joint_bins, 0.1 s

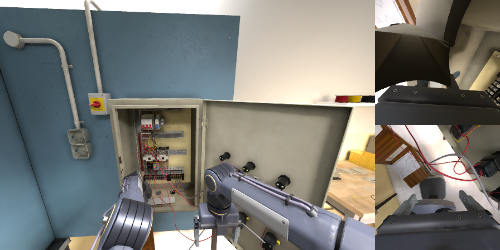R joints -59 10 -32 98 -13 83 30, 361 -114 1161, 0 0 -100, 0 -100 0, 110. L joints -33 58 -62 68 49 56 67, 667 183 1016, 37 -15 -92, 93 10 36, 35. Torso joints 542. Camera 66 -6 1608, 97 -6 -24, -6 -100 0

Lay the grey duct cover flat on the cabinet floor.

128 128 128 128 128 128 128 255 128 128 128 128 128 127 128 116 128
